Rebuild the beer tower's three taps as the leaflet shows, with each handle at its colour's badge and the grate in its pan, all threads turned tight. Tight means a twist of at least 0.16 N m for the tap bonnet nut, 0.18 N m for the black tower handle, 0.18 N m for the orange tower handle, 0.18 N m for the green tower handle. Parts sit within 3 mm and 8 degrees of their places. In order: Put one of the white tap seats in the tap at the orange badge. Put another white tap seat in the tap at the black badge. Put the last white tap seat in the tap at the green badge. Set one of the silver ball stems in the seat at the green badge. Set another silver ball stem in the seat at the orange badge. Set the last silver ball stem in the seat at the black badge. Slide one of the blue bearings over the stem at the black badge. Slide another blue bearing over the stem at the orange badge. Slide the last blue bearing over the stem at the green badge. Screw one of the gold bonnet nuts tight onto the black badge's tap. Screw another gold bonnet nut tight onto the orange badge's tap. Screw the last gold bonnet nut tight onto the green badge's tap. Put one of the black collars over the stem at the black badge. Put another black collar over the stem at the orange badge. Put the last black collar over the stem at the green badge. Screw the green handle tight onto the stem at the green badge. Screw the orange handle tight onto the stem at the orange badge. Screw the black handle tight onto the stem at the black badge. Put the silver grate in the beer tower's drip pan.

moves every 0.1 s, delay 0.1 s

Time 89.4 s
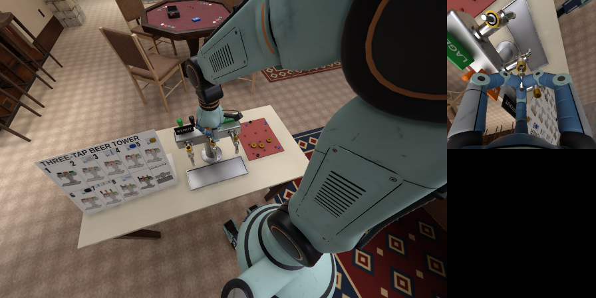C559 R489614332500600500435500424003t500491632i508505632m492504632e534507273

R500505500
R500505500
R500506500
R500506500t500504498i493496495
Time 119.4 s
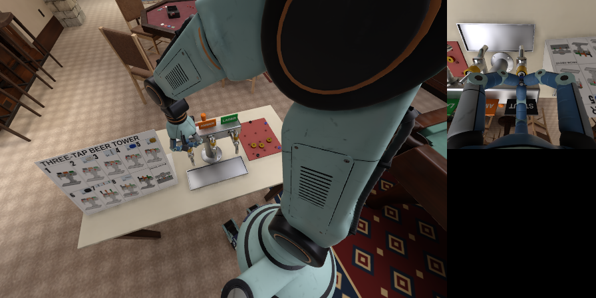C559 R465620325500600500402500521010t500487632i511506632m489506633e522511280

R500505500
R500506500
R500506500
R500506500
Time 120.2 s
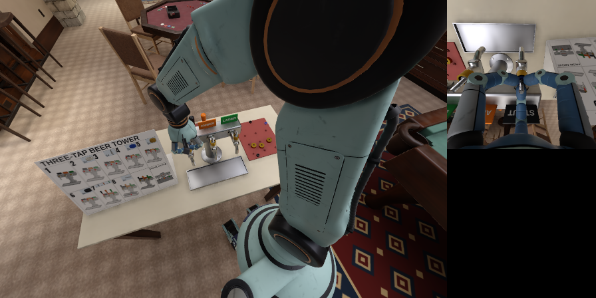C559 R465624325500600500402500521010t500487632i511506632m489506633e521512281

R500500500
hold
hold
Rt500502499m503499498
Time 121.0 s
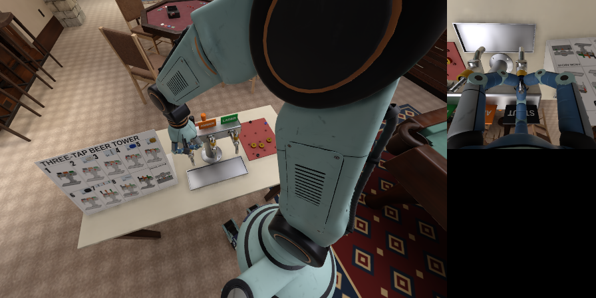C559 R465624325500600500402500521010t500487632i512506632m489506633e521512281

Rt500499500i501500500m499500500
Rt500497500i503502500m497501500
Rt500495500i505503500m495502500
Rt500494500i505503500m494504500
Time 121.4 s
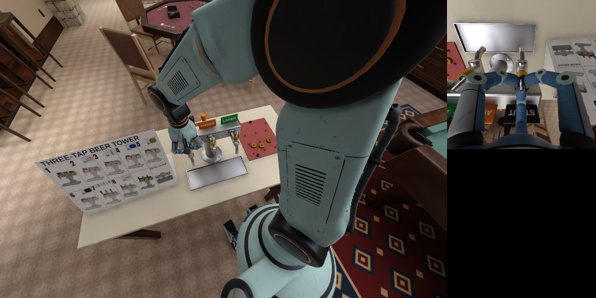C559 R466624325500600500402500521013t500485632i513507632m487507633e521511281

Ri504503500m496503500
hold
R500498500t500499500
R500488500
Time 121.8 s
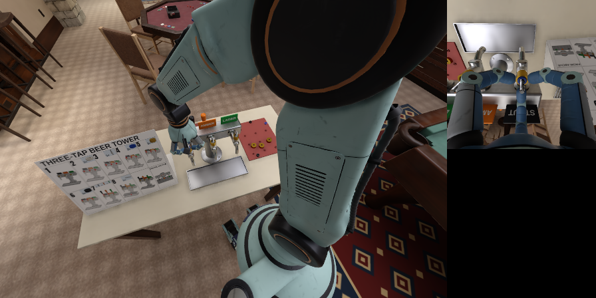C559 R466624325500600500402500521024t500480632i518510632m482510633e521511281

R501478500
R506475502
R515476504
R531482507
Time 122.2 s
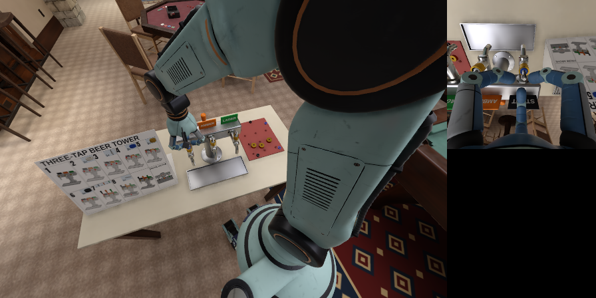C559 R468615326500600500402500521025t500480632i518510632m482510633e525510278

R545489508
R553495506
R556499503
R555502501
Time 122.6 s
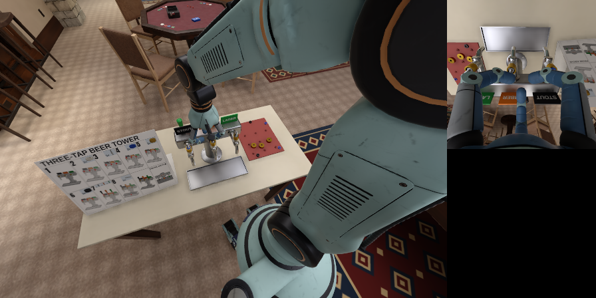C559 R487611328499600500402499521025t500480632i518510632m482510633e534506271

R555505501500501499500
R555507503
R555509505
R554511507
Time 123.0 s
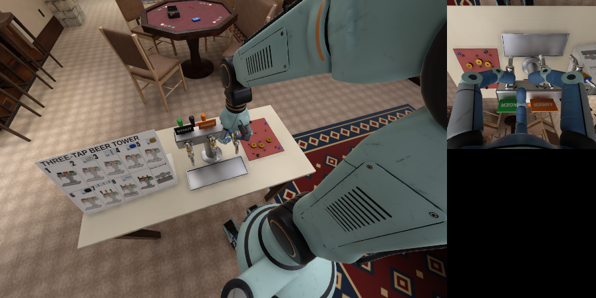C559 R511613329499600499403499522025t500480632i518510632m482510633e540505263

R554512512501501498500
R552514517
R549517521
R547519524
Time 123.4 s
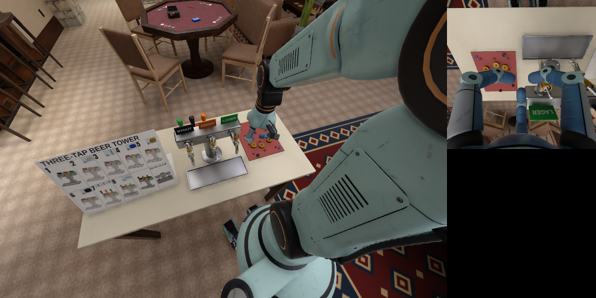C559 R533619335499600500403499523025t500480632i518510632m482510633e539505264

R546521527
R544523529
R542526530500501499500
R540529529
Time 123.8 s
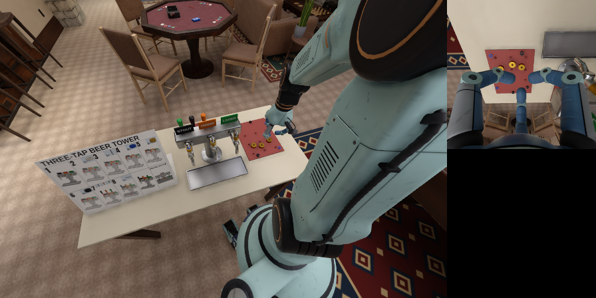C559 R553628346499600499403499523025t500480632i518510632m482510633e540508280

R539532527
R537535523
R534539520
R531545516501501499500
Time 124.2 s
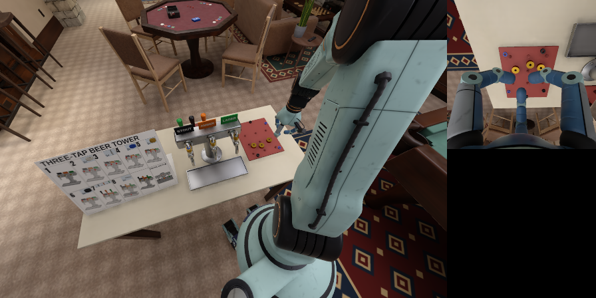C559 R569642357499600499403499524025t500480632i518510632m482510633e547515299

R526548512
R519550509
R514549506
R507540503
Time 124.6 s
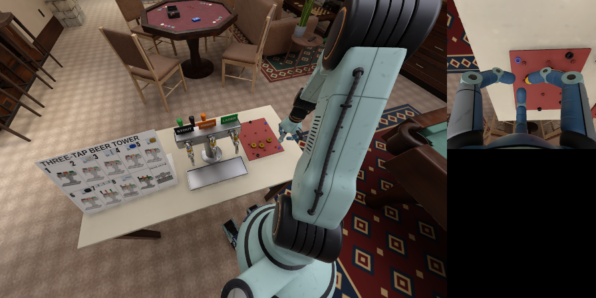C559 R579662362499600499403499525025t500480632i518510632m482510633e556527315

R502527501501500499500
R500515500
R500506500
R500502500
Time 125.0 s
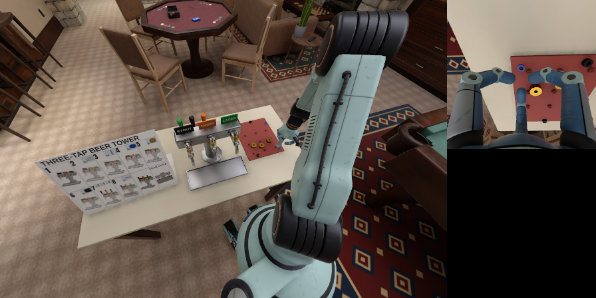C559 R580672362500600500403500525025t500480632i518510632m482510633e560535323

hold
hold
hold
R500507499500501500500
R501514499500503500500
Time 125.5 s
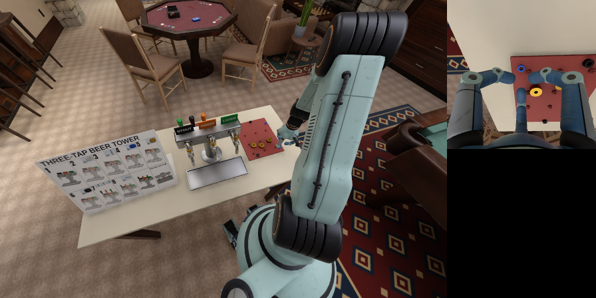C559 R580673362500600500403500525025t500480632i518510632m482510633e560535323

R501519499500503500500
R500519499500502500500
R500515499
R500510500
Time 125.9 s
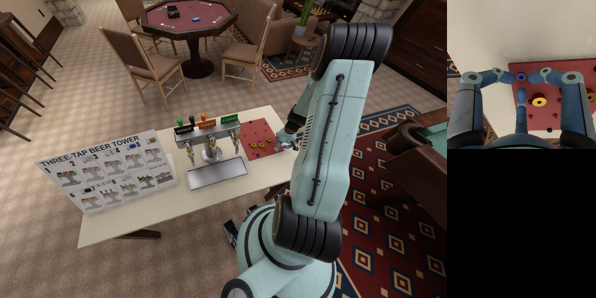C559 R581680362500600500404500528025t500480632i518510632m482510633e561540327

R500507500
R500505500
hold
hold
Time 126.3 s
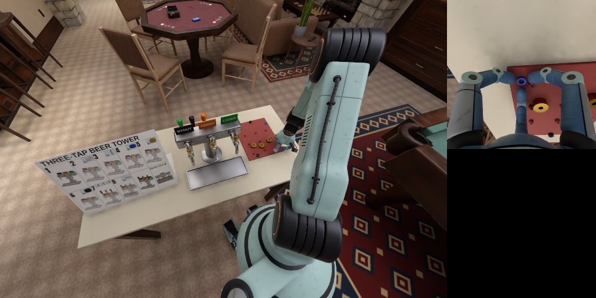C559 R581683362500600500404500528025t500480632i518510632m482510633e562542328

Rt500505501i496498501m504498500
hold
Ri496498500m504498500
Rt500504500i495497500m504497500
Rt500504500i495497500m504497500
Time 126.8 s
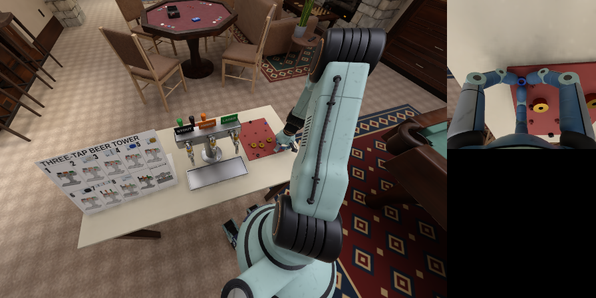C559 R581683362500600500404500528017t500485633i515509633m486508633e562543329

Rt500504500m504497500
Rt500500499m501500500
R500501500t500502498i497498497m503499497
Rt500503497i495497496m505497496
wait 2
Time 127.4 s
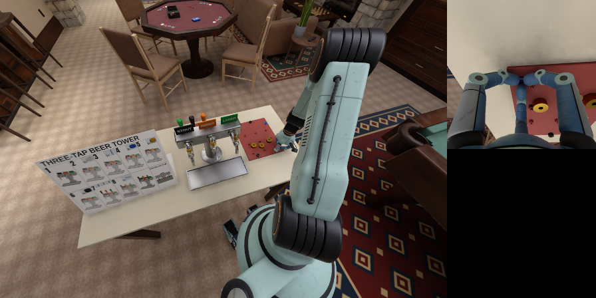C559 R581683362500600500404500528010t500487633i511506633m488506633e562543329

R500495500
R500486500i496498497m504498497
R498473499
R494463498
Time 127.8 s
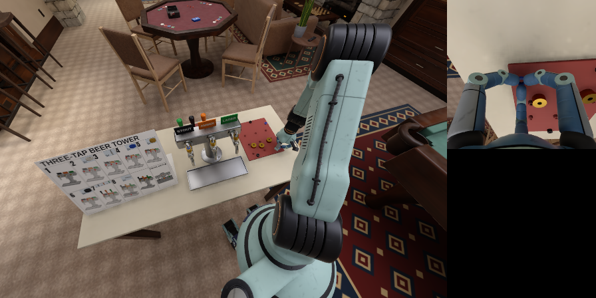C559 R580679361500600500404500528010t500487632i511506633m488507633e561540327

R487455496m504497497
R480451494500499500500m505497497
R474453492
R469454491499499500500
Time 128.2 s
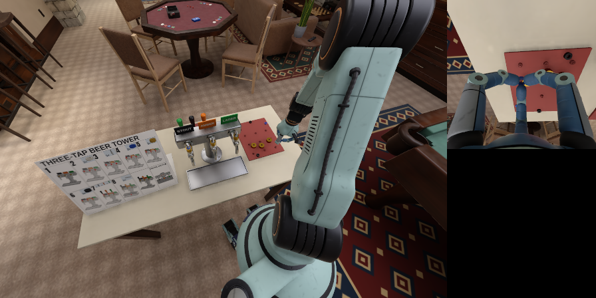C559 R574659359500600501404500528010t500487632i511506633m488507633e555527316

R466457489
R463460488499499501500
R461461488
R459463487499499501500
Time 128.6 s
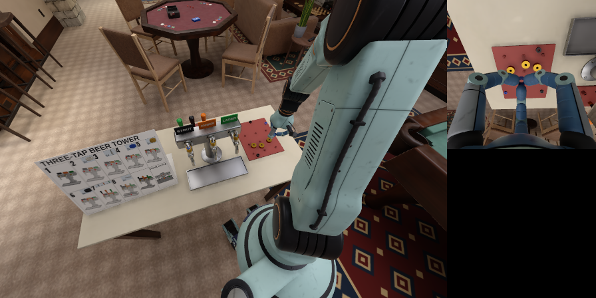C559 R559641355501600501404500526010t500487632i511506633m488506633e545516299

R457466487
R457468487499499501500
R456470487499498501500
R454470486
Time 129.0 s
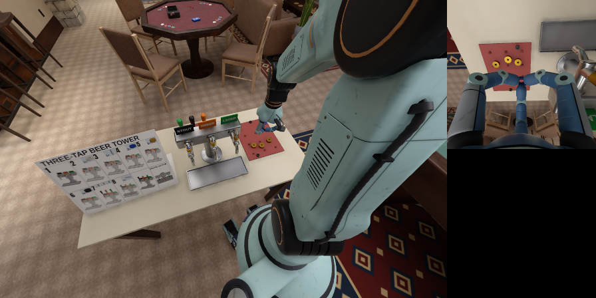C559 R541626349501600500403501525010t500487632i511506633m488506633e539509283

R452473485500499501500
R452475485500499501500
R451477485499499501500
R450479485499499501500
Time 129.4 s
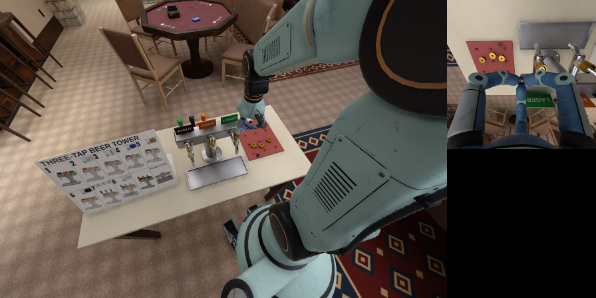C559 R521614342501600501403501524010t500487632i511506633m488506633e537506271

R448483484499499501500
R448489484499499501500
R451499485
R458510487499499501500
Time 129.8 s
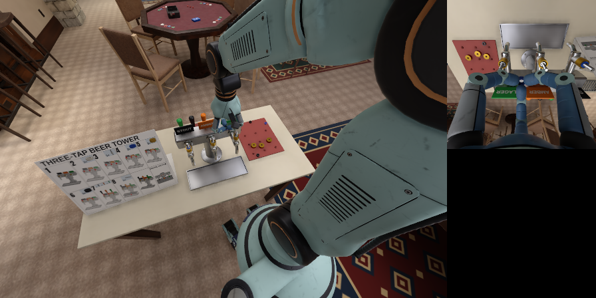C559 R499608336501600501403501522010t500487632i511506633m488506633e537506268

R473516492
R487518496
R496513499t500502499m504496497
R499506500i497499498m503497497
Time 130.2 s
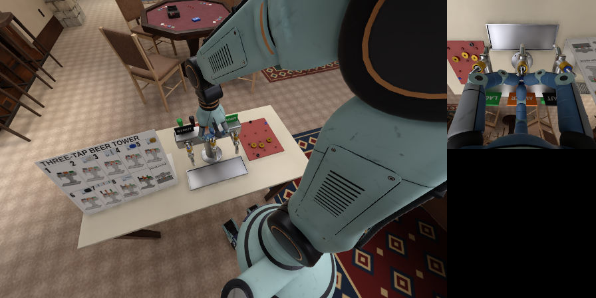C559 R490615332501600500402501522010t500487632i511506633m488506633e534507273

R499502500
hold
hold
hold
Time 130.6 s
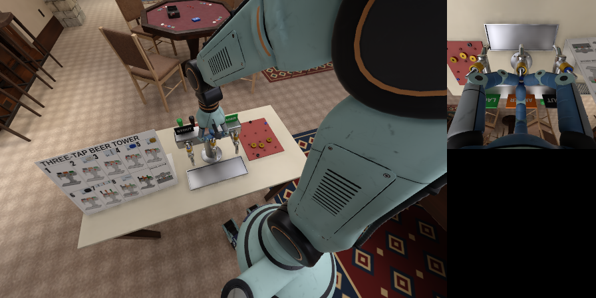C559 R489615332500600500402500522010t500487633i511507632m488506632e533507274

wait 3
R500501500
R500504500
R500506500
R500506501i498498499
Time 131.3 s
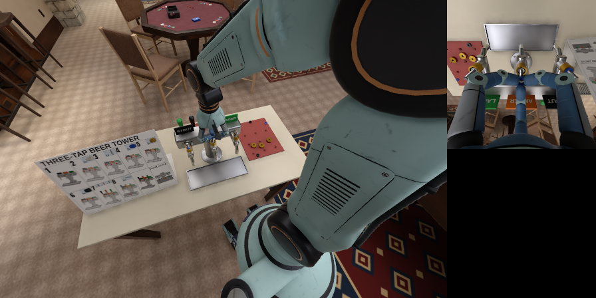C559 R489617333500600500402500522010t500487633i511507632m488506632e533507274

R500505500
R500505500
R500506500
R500506500
